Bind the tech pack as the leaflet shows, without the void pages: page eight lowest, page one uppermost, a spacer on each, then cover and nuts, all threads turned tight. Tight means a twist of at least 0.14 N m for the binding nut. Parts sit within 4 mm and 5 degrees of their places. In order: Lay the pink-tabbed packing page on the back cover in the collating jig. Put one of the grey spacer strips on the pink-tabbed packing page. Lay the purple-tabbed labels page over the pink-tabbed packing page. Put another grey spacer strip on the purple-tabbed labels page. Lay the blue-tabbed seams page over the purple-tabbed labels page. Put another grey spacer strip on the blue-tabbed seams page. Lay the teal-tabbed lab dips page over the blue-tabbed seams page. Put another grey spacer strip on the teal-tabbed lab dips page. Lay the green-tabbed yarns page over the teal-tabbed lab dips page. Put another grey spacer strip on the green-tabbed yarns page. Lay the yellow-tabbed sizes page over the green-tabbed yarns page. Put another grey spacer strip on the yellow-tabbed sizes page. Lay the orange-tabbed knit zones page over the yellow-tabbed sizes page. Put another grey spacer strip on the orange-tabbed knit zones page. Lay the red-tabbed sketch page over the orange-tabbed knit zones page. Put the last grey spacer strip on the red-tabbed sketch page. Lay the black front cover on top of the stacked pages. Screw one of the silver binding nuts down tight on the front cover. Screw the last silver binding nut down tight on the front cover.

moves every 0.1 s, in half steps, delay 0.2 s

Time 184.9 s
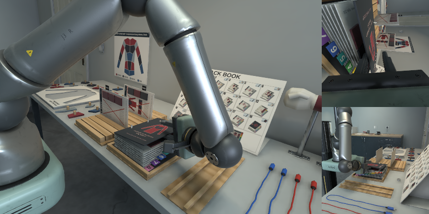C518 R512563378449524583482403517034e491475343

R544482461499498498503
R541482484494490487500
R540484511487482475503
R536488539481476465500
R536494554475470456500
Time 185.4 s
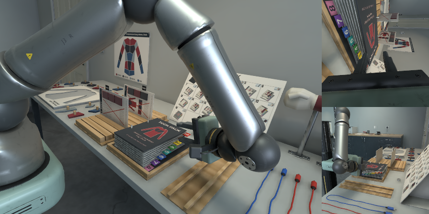C518 R524559371447530579475405519038e494478339

R536502567472466449500
R537510576470464445500
R537520582469462444500
R536530585467460443503
R535542585467462444500
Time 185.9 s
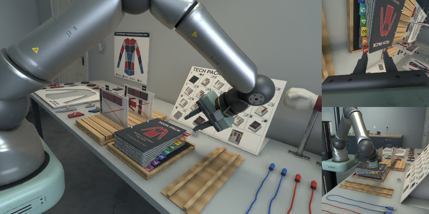C518 R535560388450571549430433525038e487472354

R535552585470462445500
R532558580472464449500
R529556572473468453500
R523550560479474461500
R517540545483480470500
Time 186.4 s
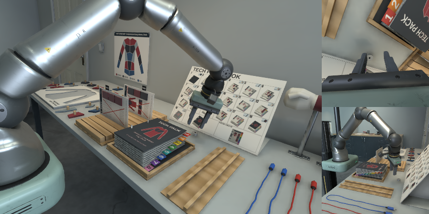C518 R544572411482598511402482506041e479473375

R509524522490490482500
hold
R501502497
hold
R500504500
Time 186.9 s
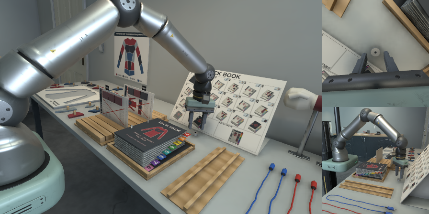C518 R547579418500600500400500495041e475477387

R499518498
R499534498
R499532498
R499518498
hold
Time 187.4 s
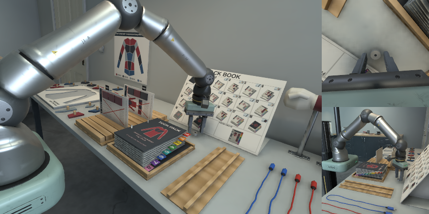C518 R547584418500600500400500495041e476478387

R502502499
R502500499500500500460
R500500500
hold
hold
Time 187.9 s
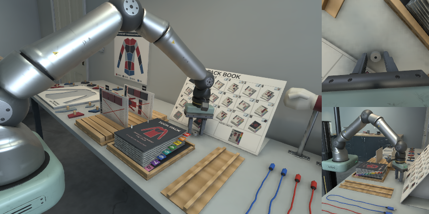C518 R547586418500600500400500495026e477479387

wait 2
R500484500
R497468499500496500500
R483458496500480500500
R465456495500462500500
R450452491500446500500
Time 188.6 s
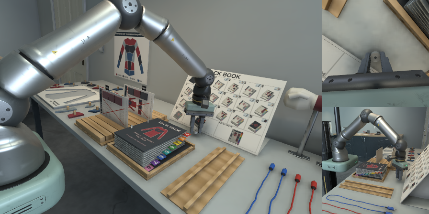C518 R547582418500600500400500494023e476478387

R438452487500434500500
R427456483500424500500e450440460
R420460482500418500500
R413466481498414501500
R411472475498414501500
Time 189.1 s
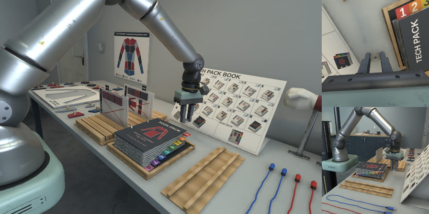C518 R533570415500600501418501443023e465463378

R411480475500414500500
R415488474501416502500
R419494474499422503500
R429500476498428501500
R440506478500440500500
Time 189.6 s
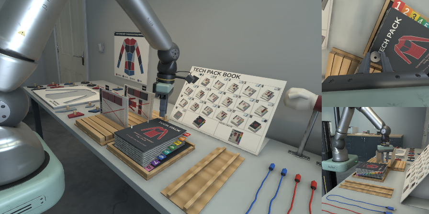C518 R508563409500600501485501401023e451450364

R455510480500454500500
R474506490498474501500
hold
R500500500500500500500
hold
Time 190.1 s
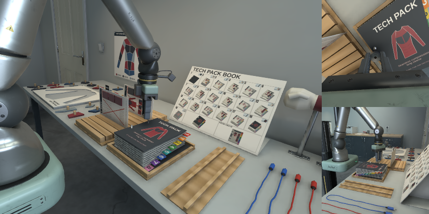C518 R494564403500600500534500406023e444446357

hold
R508500503
R513502505
R515504504
R515504504
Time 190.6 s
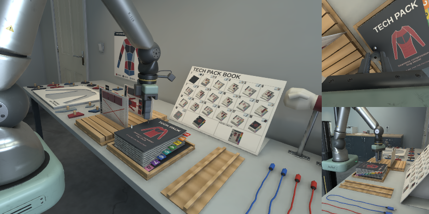C518 R495564404500600500535500406023e444446357

R510504502
R503506501
R500508500
R500510500
R500512500
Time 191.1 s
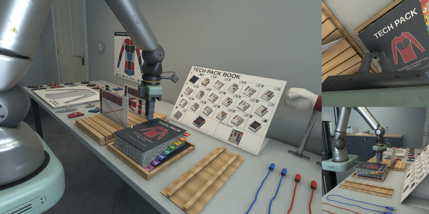C518 R498565404500600500534500406023e447447359

R500512500
R500508500
hold
hold
R502504499500526500500
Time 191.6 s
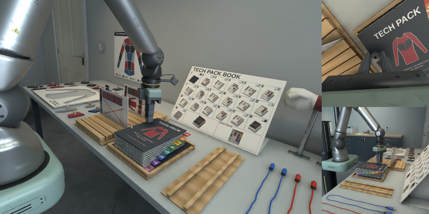C518 R497568405500600500535500406023e448448360

R502504499500558500500
R502504499500586500500
R499504498500604500500
R499504498500614500500e485500520
R499504498500616500500
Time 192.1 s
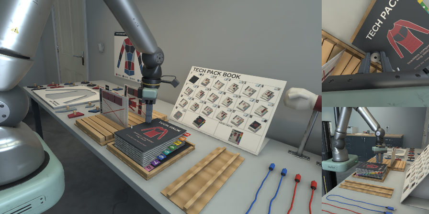C518 R497568404500600500486500401023e447448361

R499504498500616500500
R499504498500616500500
R499504498500614500500
R498504501500614500500
R498504501500616500500
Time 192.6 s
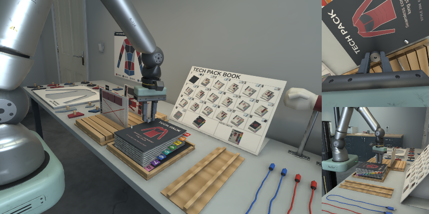C518 R497568404500600500406500466023e443448365

R498504501500616500500
R498504501500616500500
R498504501500616500500
R501504502500616500500e484506524
R501504502500614500500
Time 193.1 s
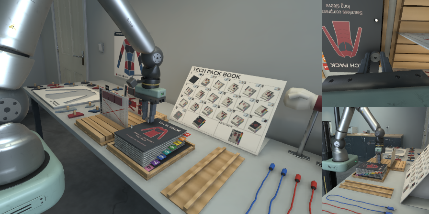C518 R497568404500600500426500567023e440448369

R501504502500614500500
R501504502500616500500
R501504502500616500500
R501504502500616500500e481510532
R503504501500616500500
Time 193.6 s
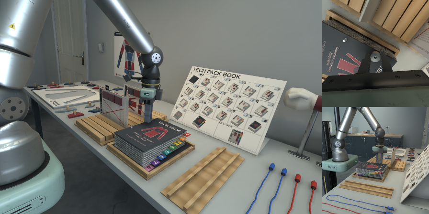C518 R497568405500600500525500597023e436450374

R503504501500616500500
R503504501500614500500
R503504501500610500500
R503504501500590500500e478518535
R502504499499566498510
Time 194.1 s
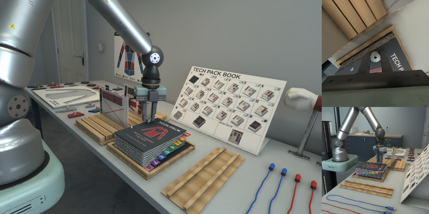C518 R497568405500600500597500524023e431452382

R502504499499536498500
R502504499500512500500
hold
R501500502500494500500
R499498503500468500500
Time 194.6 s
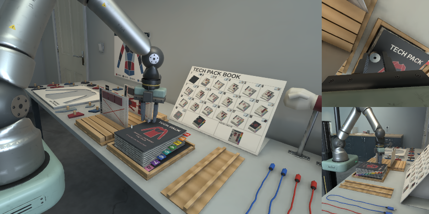C518 R497568405500600500599500483033e427455388

R498498501500440500500
R499498498500412500500
R499500498500394500500
R500500500500388500500
R500498500500386500500
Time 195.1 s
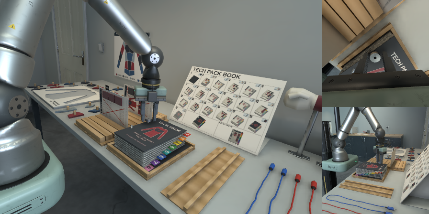C518 R497568405500600500593500536033e430453383

R500498500500384500500
R499500498500386500500
R499500498500386500500
R499500498500386500500
R500500500500386500500
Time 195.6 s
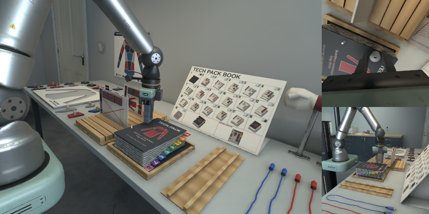C518 R497568405500600500512500599033e436450374

R500500500498386501500e513498490
R500500500498384501500
R500502500500386500500
R502500499500386500500
R500500500500386500500
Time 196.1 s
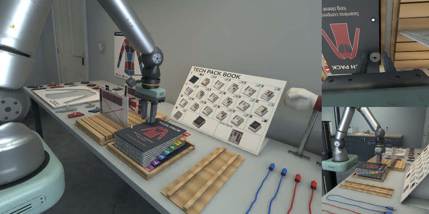C518 R497568404500600500417500555033e440448370

R500500500500386500500
R502500499500386500500
R501500502500386500500
R501500502500386500500
R500500500500384500500e507500491
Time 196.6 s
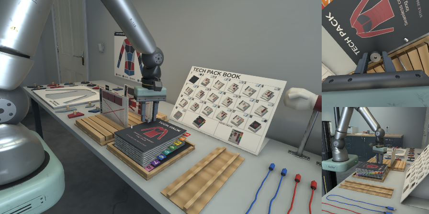C518 R497568404500600500412500452033e444448365

R500500500500386500500
R498500501500386500500
R500500500500392500500
R500500500500418500500
R500500500500450500467
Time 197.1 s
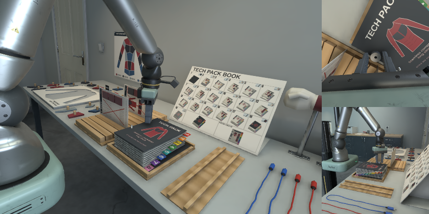C518 R497568405500600500502500400033e447448362

R500500500500476500500
hold
hold
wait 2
R500500500500528500500
R500500500500558500500
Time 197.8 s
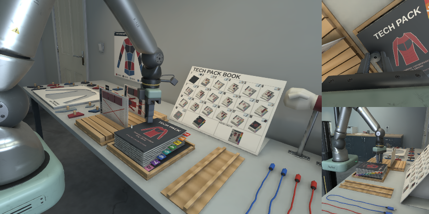C518 R497568405500600500535500406025e448448360

R500500500500584500500
R500500500500604500500
R500500500500612500500
R500500500500614500500
R500500500500614500500
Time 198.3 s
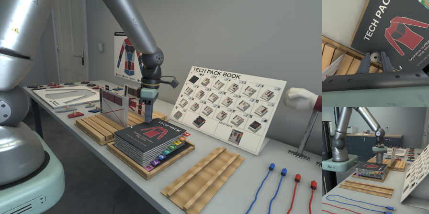C518 R497568404500600500475500403025e446448362

R500500500500614500500
R500500500500614500500e485502520
R500500500500614500500
R501500502500614500500
R501500502500614500500
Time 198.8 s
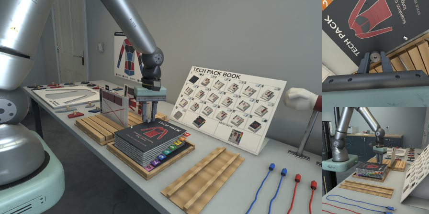C518 R497568404500600500403500477025e443448366

R501502502500614500500
R502502499500614500500
R502502499500614500500
R502502499500614500500
R502502499500614500500e480506524
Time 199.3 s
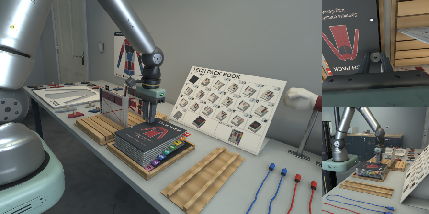C518 R497568404500600500434500575025e440449370

R502502499500614500500
R502502499500614500500
R502502499500612500500
R502502499499614498500
R502502499499614498500
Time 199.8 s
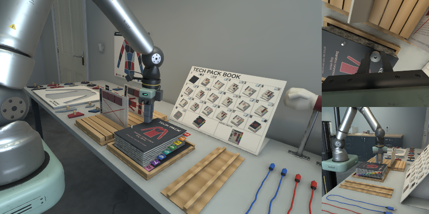C518 R497568405499600500536500593025e435450376

R501502497500614500500
R501502497500610500500e475516539
R501502497500588500500
R501502497498562501510
R501502497498534501508
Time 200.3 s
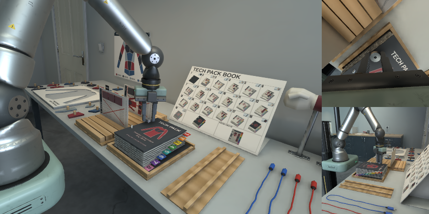C518 R497568405500600501599500512025e429453384

R500500500
hold
R500500500500494500500
R500502500500468500500
R500500500500438500500
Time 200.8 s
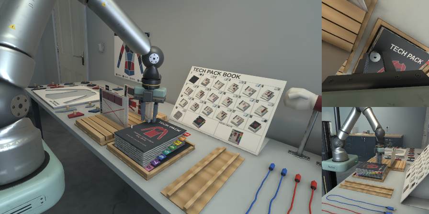C518 R497568405500600500599500483033e427455388

R500500500500412500500
R500500500500394500500
R500500500500386500500
R500500500500386500500
R500500500500386500500
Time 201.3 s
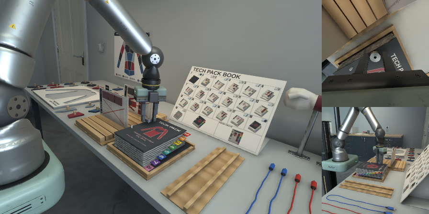C518 R497568405500600500589500545033e431452381

R500498500500386500500
R500498500500386500500
R500500500500386500500
R500502500500386500500e513498486
R500500500500386500500
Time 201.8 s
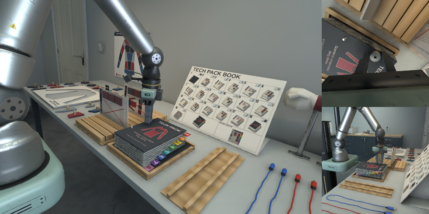C518 R497568405500600500501500600033e437449373

R500500500500386500500
R499500498500384500500
R500500500498384501500
R500500500498386501500
R500500500500386500500
